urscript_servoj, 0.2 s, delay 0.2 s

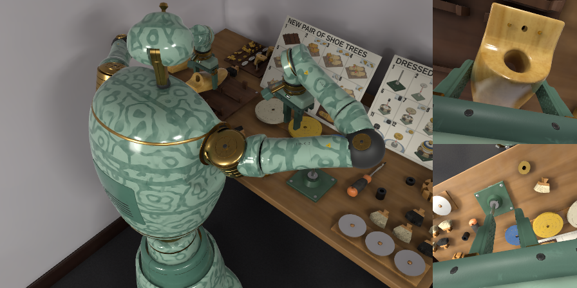R joints 127 64 -88 134 -106 126 -139, 325 -249 1118, 0 0 -100, 21 98 0, 30. L joints 77 52 -72 100 115 -114 81, 499 280 915, 0 -1 -100, 4 100 -1, 89. Torso joints 304. Base. Camera -484 -761 1982, 49 51 -71, 67 -74 -6
servoj([2.2089, 1.1124, -1.5371, 2.3358, -1.8521, 2.1915, -2.4244]) # right
rq_move(186) # right
servoj([1.3470, 0.8990, -1.2532, 1.7405, 2.0126, -1.9860, 1.4175]) # left
rq_move(48) # left
set_torso([0.304])
set_base([0.000, 0.000, 0.0000])

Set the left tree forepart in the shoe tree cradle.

servoj([1.3264, 0.8928, -1.2523, 1.7315, 1.9844, -1.9647, 1.4021]) # left
rq_move(72) # left
